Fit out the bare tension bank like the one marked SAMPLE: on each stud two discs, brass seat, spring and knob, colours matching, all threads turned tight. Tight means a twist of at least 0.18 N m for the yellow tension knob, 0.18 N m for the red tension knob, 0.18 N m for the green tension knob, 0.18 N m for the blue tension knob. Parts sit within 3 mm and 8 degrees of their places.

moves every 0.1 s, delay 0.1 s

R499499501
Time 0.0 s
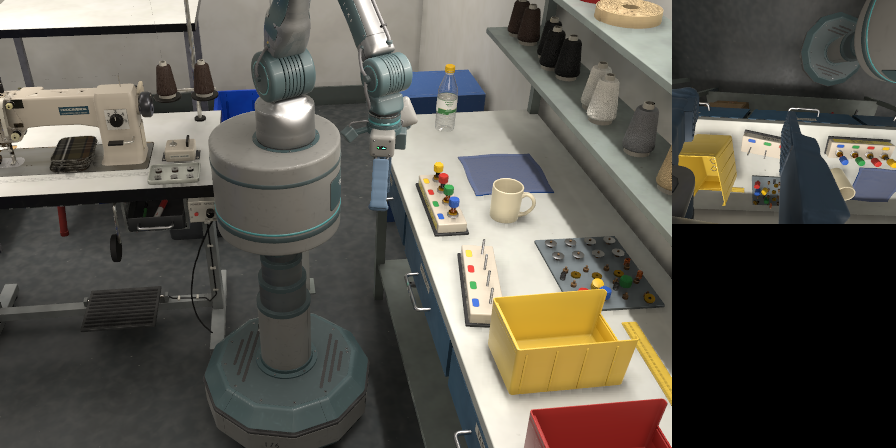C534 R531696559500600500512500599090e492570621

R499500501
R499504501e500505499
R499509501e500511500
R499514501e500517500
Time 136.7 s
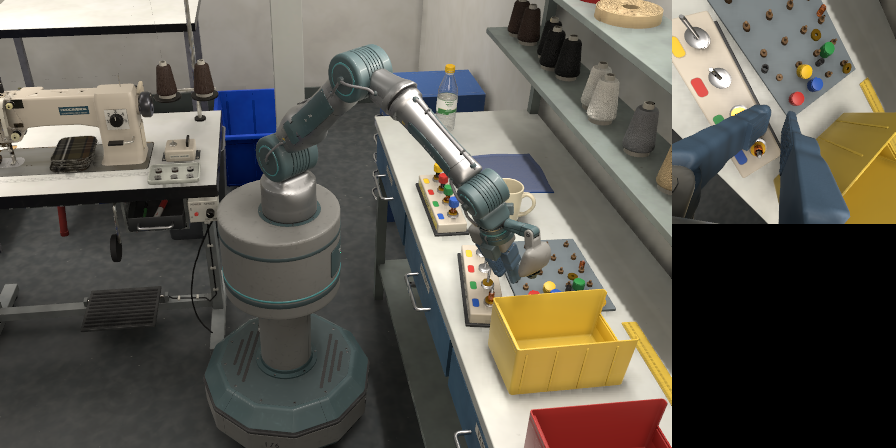C534 R608740546540590517569483429018e521647600

R549504534504493497500
R551506535504493497500
R551506535504492497500
R551507535504492497500
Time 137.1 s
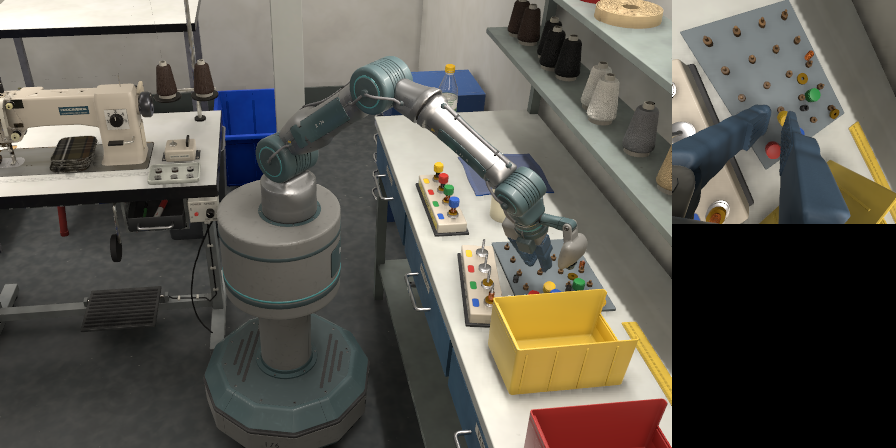C534 R629743561539588526576485437018e533655601

R550508534504493497500
R547508533503493498500
R542508530503493498500
R534507525503495498500
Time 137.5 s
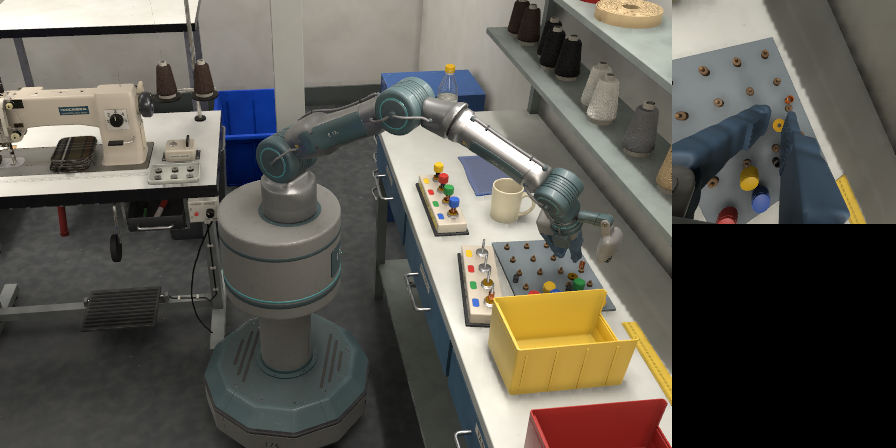C534 R649747574538586535582486444018e546669602

R526507519502497498500
R516505512501498498500
R509505508501498498500
R504503504
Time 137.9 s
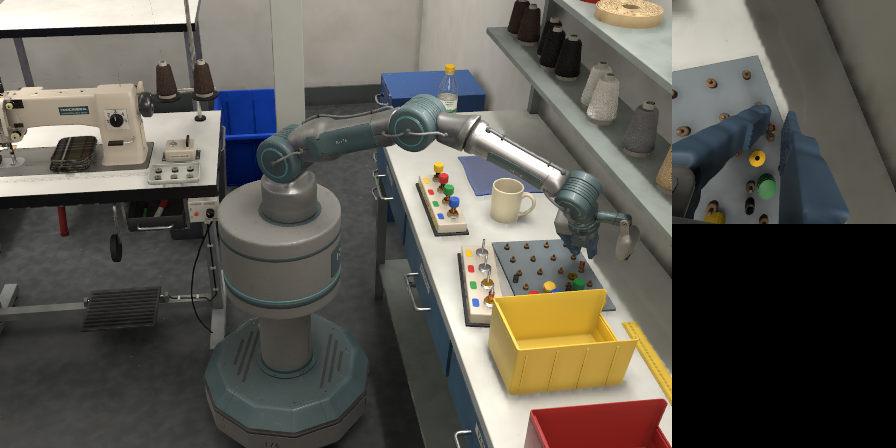C534 R657750580538584538584486448018e552677603

R502503502
hold
R499500501
hold
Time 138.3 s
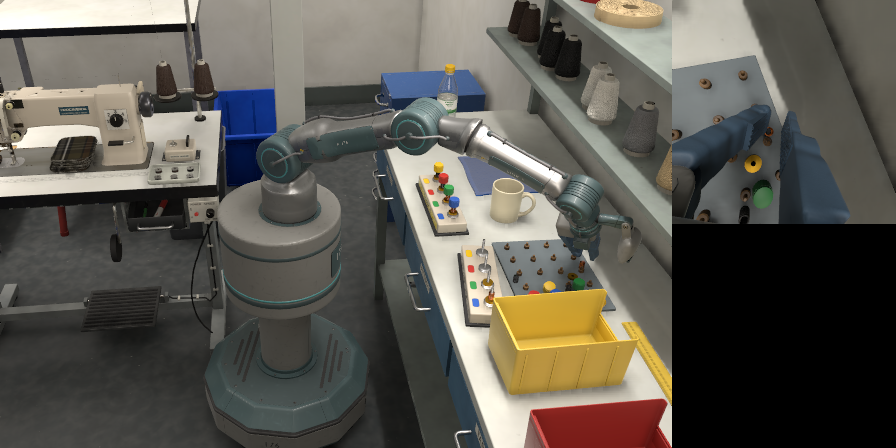C534 R658751580538584539584486448018e553678603

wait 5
R497498500499498501500
R494497497497495501500
R490496494494490502500
R485494490491484503500
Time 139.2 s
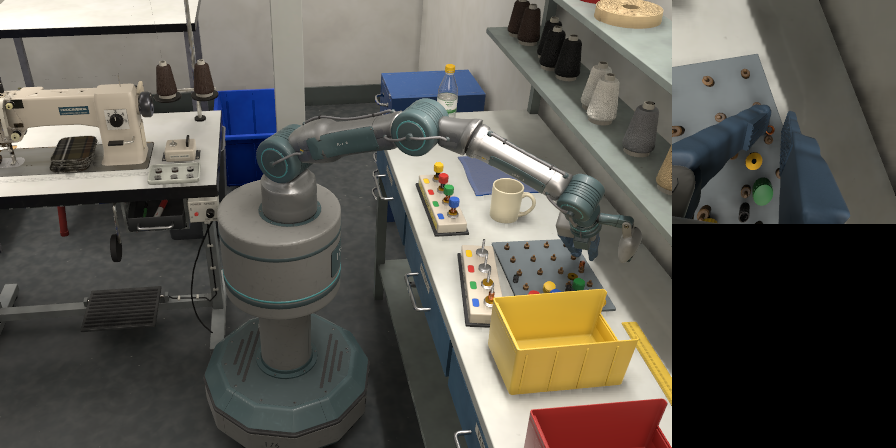C534 R657751579536585538587485452018e553679602

R480495487487479503500
R475497484484476503505
R473497482483473504500
R473499480483472505509
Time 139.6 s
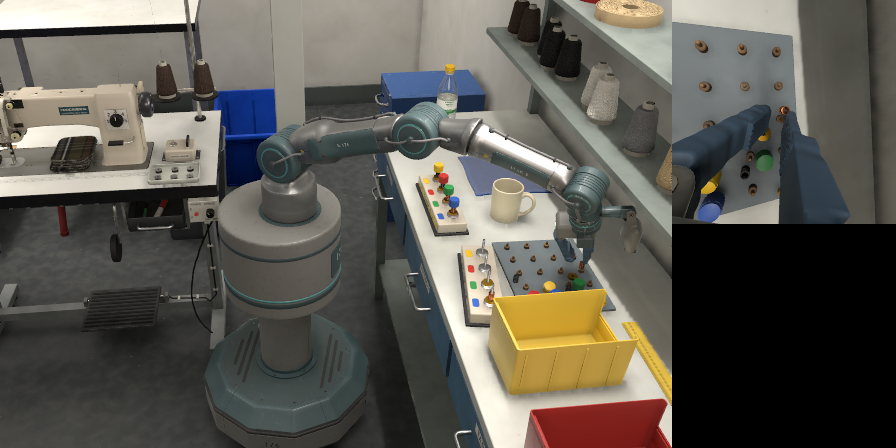C534 R648749573521593529597482485018e553679602

R475501480485473505500
R477500481486475505500
R480500482488478505500
R483500483490480505514
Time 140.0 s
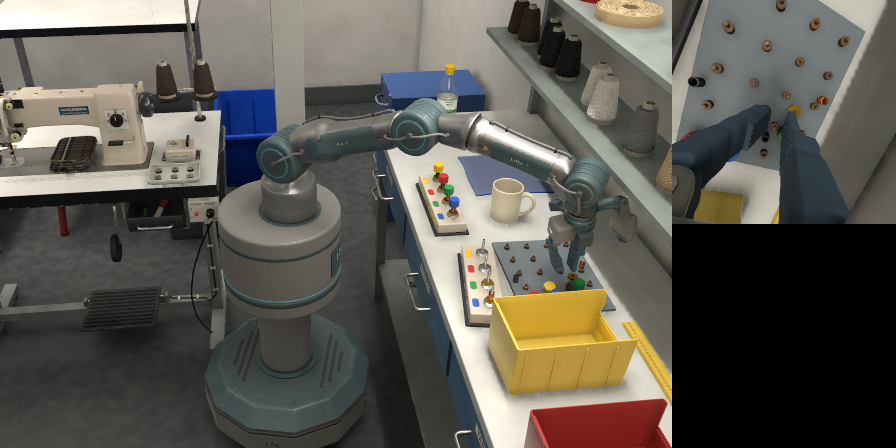C534 R639750564507599514596490526018e552678603

R485500481491480504500
R488498479492479503500
R491495479495480500500
R495496480498482497500
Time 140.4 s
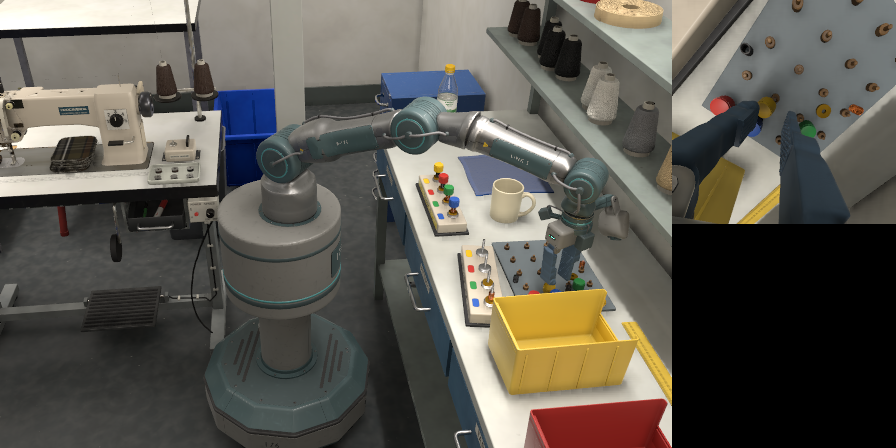C534 R634750555500600503584499554032e552678602

R498497485500487496500
R499499491502491496500
R500500496502495498500
R499501498501498499500
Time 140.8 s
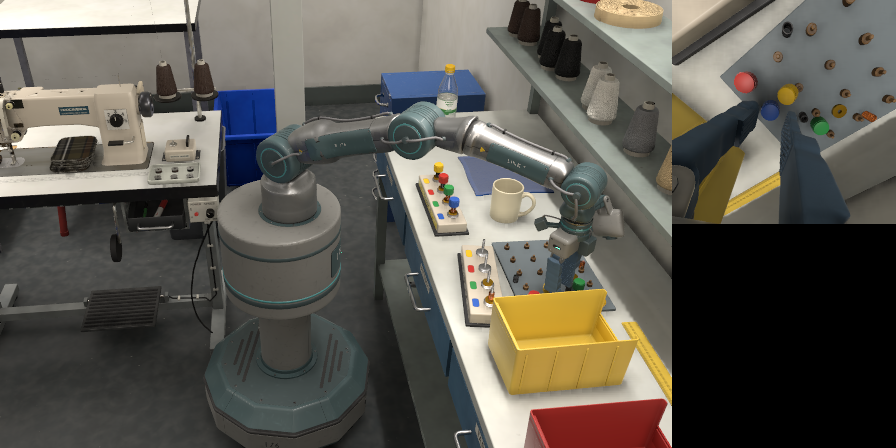C534 R633750549505600504573494568032e551680598

R500502501
R499500501
hold
hold
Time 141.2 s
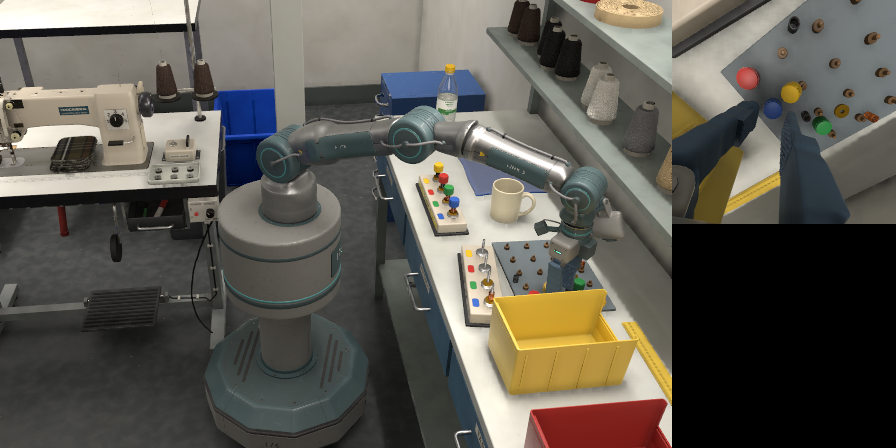C534 R633751549505600505573493568032e551681598

hold
hold
hold
R498498502
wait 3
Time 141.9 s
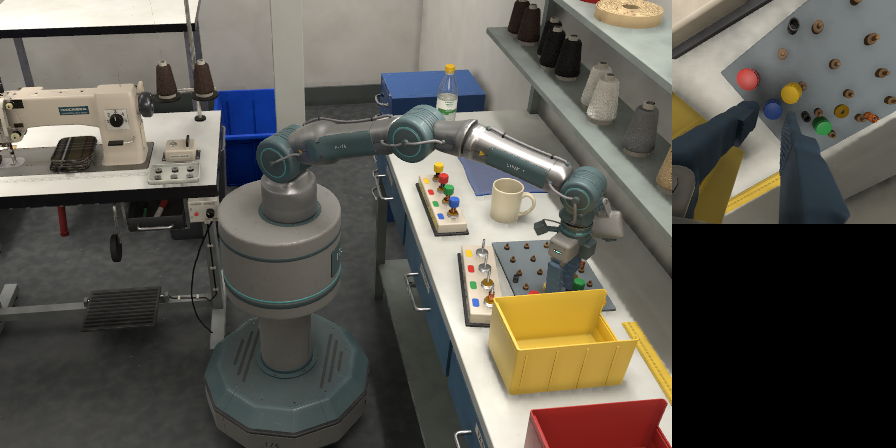C534 R633751549505600505573493568032e551680598

hold
R499499502
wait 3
R498497501500496499500
R497496501499491499500
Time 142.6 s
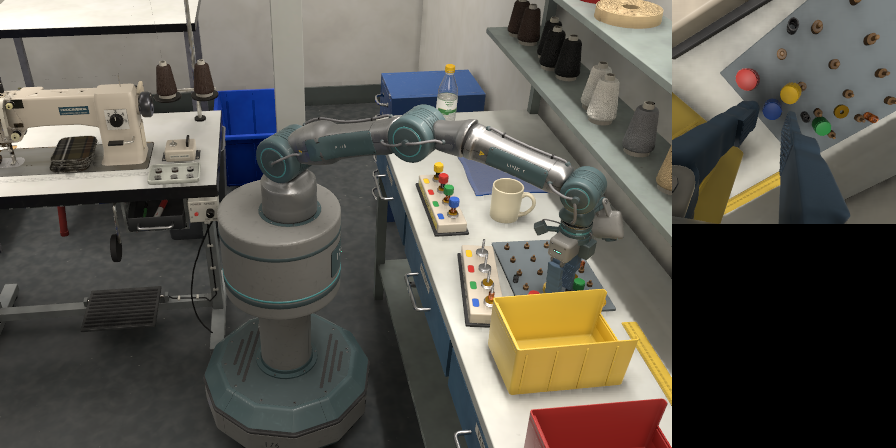C534 R633751549505600505571493570032e551680598

R496494501499487499500
R496493502499484499500
R495492501498479499500
R495491501498474499500
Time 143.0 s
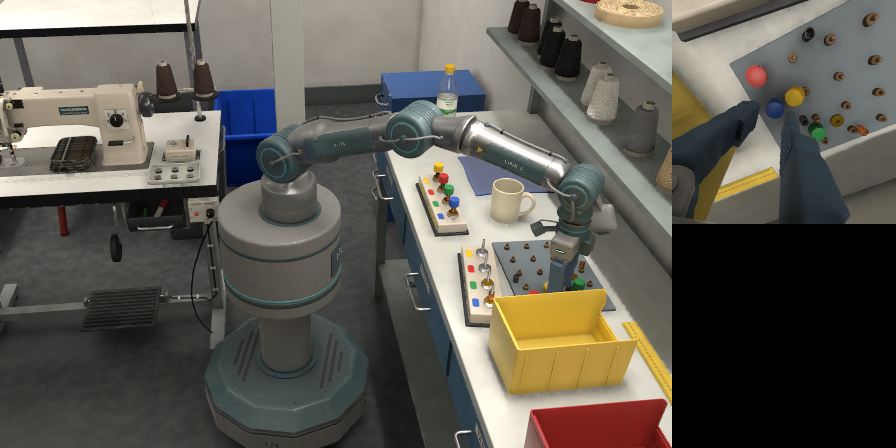C534 R632749549505600504553494585032e549677599

R494491502498470499500
R494492502499468499500
R494492501499467499500
R495494500499467499500
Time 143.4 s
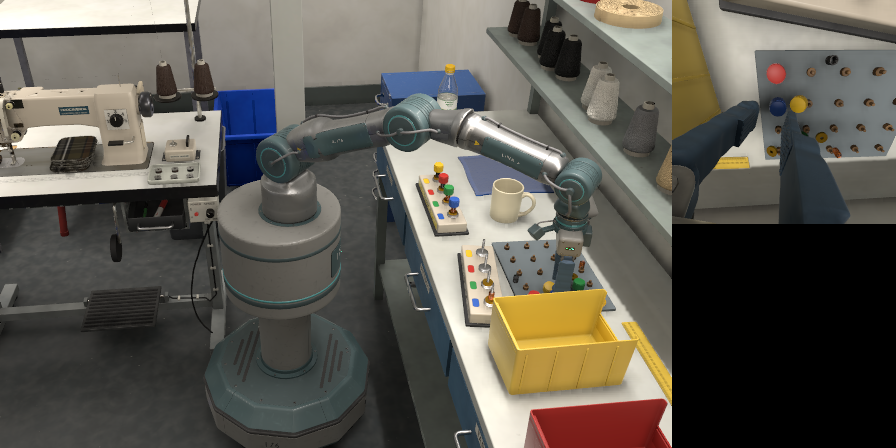C534 R630746549505600504510495599032e548674599

R495496500499467500500
R496497501499468500500
R496498500499468500500
R496499500499467500500
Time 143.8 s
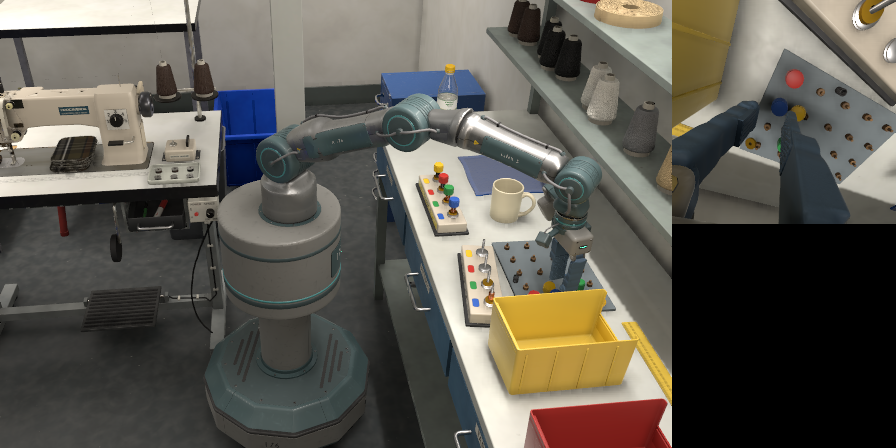C534 R629745549504600505463497593032e548674599

R496500499499467500500
R497501499499468500500
R497500499499468500500
R497500499498467500500
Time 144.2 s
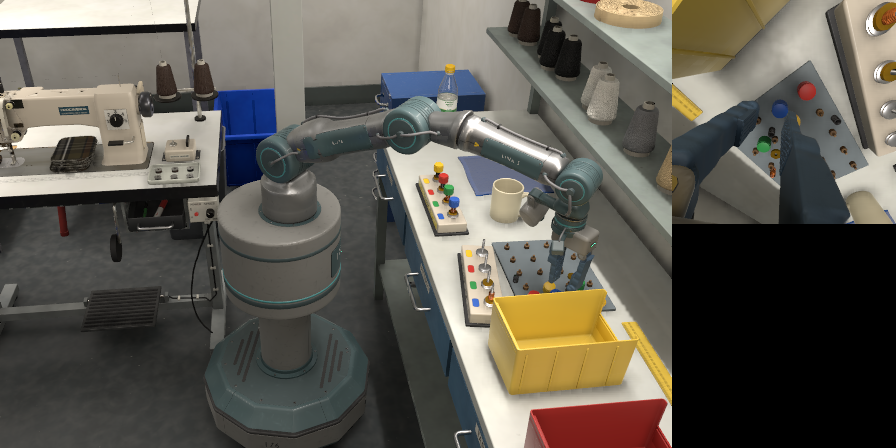C534 R628746548502600505424498565032e548676598

R497501499498467500500
R497502499499468500500
R498502498499468500500
R498502498498467500500
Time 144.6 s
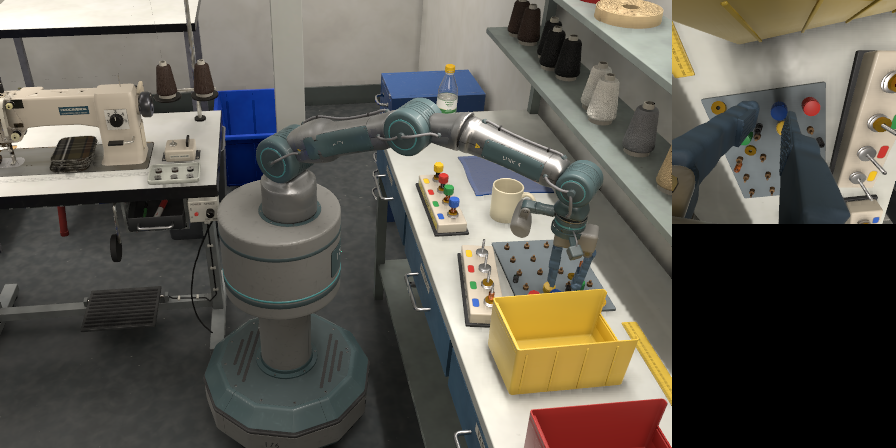C534 R627747547500600503403499523032e549677598

R498502498498467500500
R498502498499468500500
R499502498499469500500
R499502498499470499500
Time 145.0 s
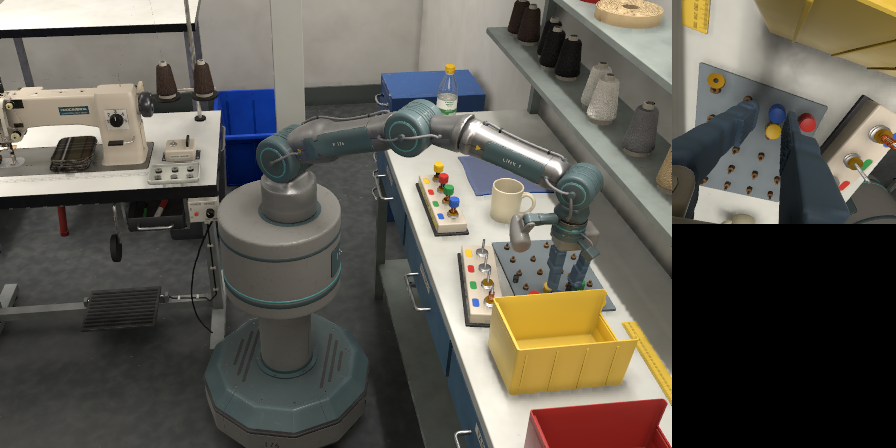C534 R627748545499600501403500476032e549677598

R499502499499475499500
R499502499499480500500
R499502500499486500500
R499502501500491500500
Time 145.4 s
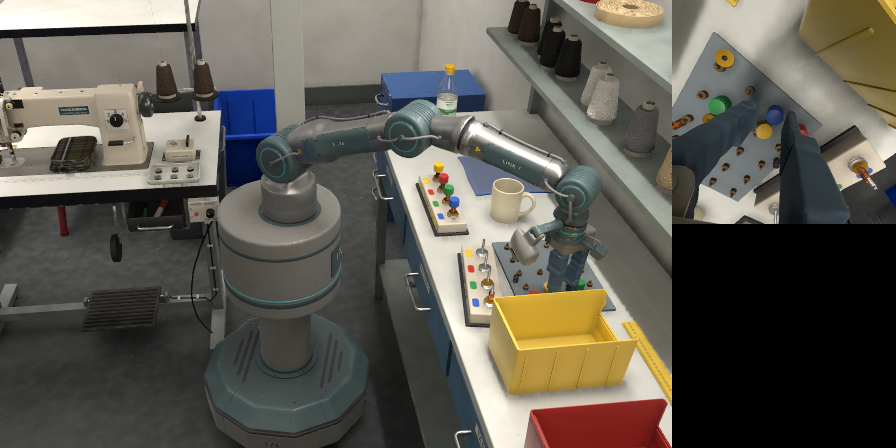C534 R627750544500600500415500448032e549677598

R498501501500495500500
R499502501500497500500
R499501501
R499500501
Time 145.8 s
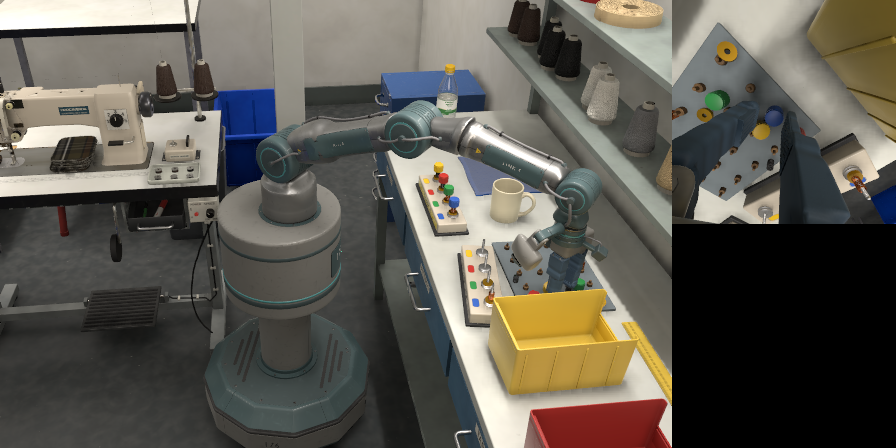C534 R627751544500600500418500443032e549678598

hold
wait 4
R499501500
R499503499
R499505499
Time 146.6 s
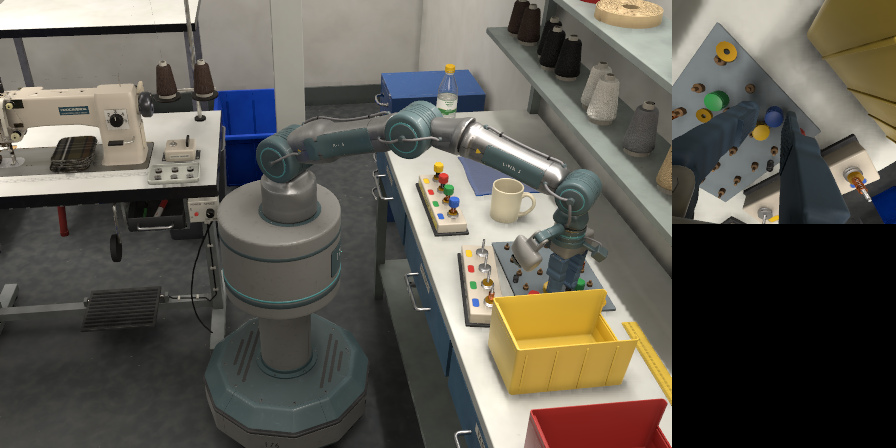C534 R627752544500600500418500443032e549678597

R499504501
R499506502
R499506501
R499506501
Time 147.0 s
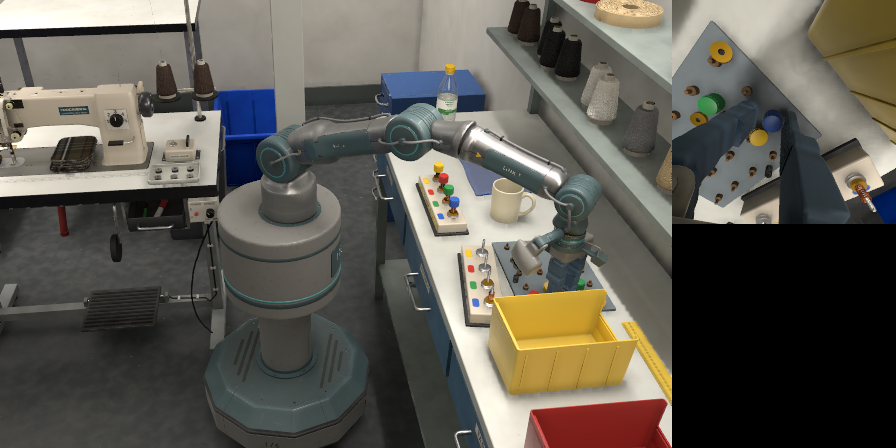C534 R627755544500600500418500443032e550679597

R499505501
R500503502
R501500503
hold
